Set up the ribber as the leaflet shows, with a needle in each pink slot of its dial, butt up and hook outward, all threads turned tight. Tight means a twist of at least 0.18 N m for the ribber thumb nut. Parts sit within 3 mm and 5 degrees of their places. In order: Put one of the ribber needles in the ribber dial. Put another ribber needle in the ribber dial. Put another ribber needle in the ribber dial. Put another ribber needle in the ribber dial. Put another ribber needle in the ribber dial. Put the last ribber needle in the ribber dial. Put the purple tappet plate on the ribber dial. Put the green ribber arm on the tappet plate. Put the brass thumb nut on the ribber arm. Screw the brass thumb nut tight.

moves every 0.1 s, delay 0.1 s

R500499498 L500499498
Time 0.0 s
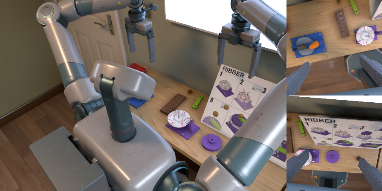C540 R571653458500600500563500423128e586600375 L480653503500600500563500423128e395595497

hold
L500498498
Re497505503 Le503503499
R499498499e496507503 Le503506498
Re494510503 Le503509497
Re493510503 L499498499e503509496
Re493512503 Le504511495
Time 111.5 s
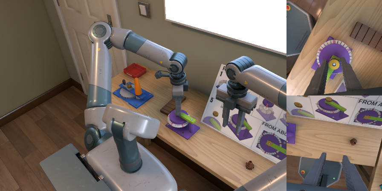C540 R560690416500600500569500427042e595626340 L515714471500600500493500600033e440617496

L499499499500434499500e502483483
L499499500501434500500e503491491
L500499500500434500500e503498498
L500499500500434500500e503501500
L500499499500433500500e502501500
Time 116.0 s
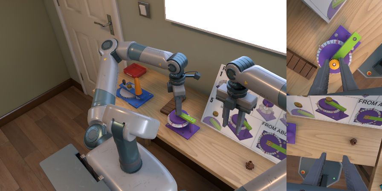C540 R560690416500600500569500427042e595627340 L515714471500600500496500400024e443650515

hold
hold
L500499499500500500500
hold
hold
hold
L500499499500500500500
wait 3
L500499499500500500510
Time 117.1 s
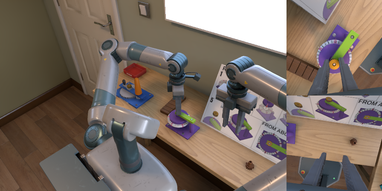C540 R560690417500600500569500427042e595627340 L515714471500600500493500400024e443650515

L500499499500500500509
L499499499500498500500
L499499499501481500500e498491497
L499500499501460500500
L499499499500445500500
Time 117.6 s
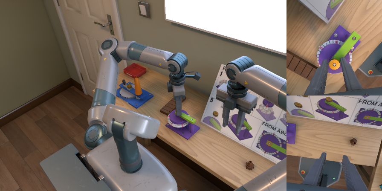C540 R560690417500600500569500427042e595627340 L515714471500600500513500401033e443647514

L499499499500438500500e496484493
L500499499500437499500
L500499499500436500500e498486493
L500499499500436500500
L500499499500436500500e498484492
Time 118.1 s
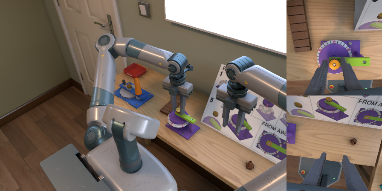C540 R560690416500600500569500427042e595627340 L515714471500600500589500454033e441639511

L499499499500436500500
L499499499500436500500e498484491
L499499499500436500500
L500499499501436500500e499483490
L500499499501437500500
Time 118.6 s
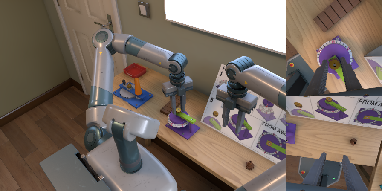C540 R560690417500600500569500427042e595627340 L515714471500600500588500548033e440631506

L500499499500437500500
L500498499500436499500e499480486
L500498499500436499500
L499499499500436500500
L499499499500436500500e502478481
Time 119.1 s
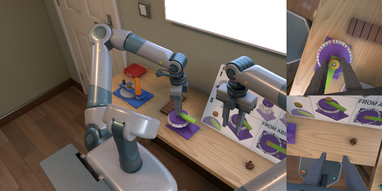C540 R560690416500600500569500427042e595627340 L515714471500600500519500598033e439624501

L499499499501436500500
L499499499501436500500e503478479
L499499499501437500500e503484484
L500499500500437500500e503492492
L500499500500436500500e502498498
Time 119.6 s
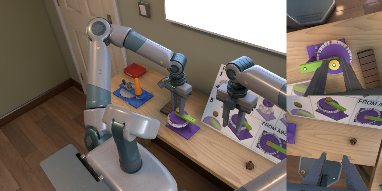C540 R560690416500600500569500427042e595627340 L515714471500600500423500564033e440613492

L500499500500437500500e502500500
L499499499500454500500e502501500
L499499499500475500500
hold
L500499499501498500467
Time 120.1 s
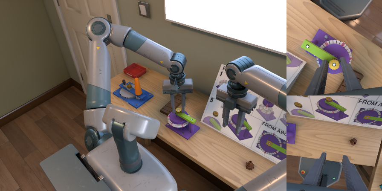C540 R560690416500600500569500427042e595627340 L515714471500600500400500508033e440613491

hold
hold
hold
L499499499500502500500
L499499499500518500500e500523523
L499499499500538500500e500536533
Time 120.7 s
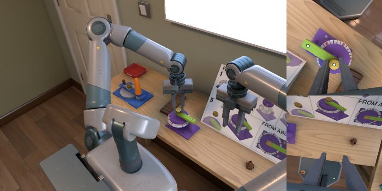C540 R560690416500600500569500427042e595627340 L515714471500600500400500510024e440614493

L499499499499554500500
L499499499499561500500e502531525
L499499499500563500500
L499499499500563500500e503525518
L499499499500562500500
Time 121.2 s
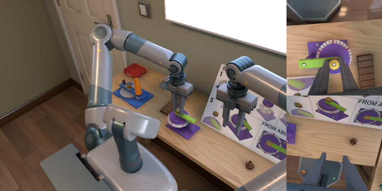C540 R560690416500600500569500427042e595626339 L515714471500600500433500574024e439625502

L499499499500562500500e503524515
L499499499500563500500
L499499499500563500500
L499499499500563500500e505520511
L499499499500563500500
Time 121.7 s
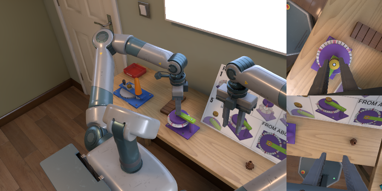C540 R560690416500600500569500427042e595627339 L515714471500600500531499595024e440636509

L499499499500563500500e505521511
L499499499500563501500
L499499499500562501500e506517508
L499499499500562501500e504509504
L499499499500563500500
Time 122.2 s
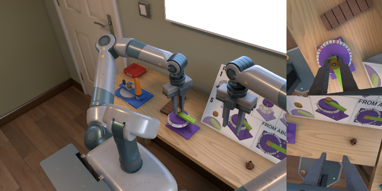C540 R560690417500600500569500427042e595627339 L515714471500600500596500529024e442643513

L499499499500562500500e502502501
L499499499500551500500e501496498
L499499499500537500500e500490495
L499499499500526500500
L499499499500521500500
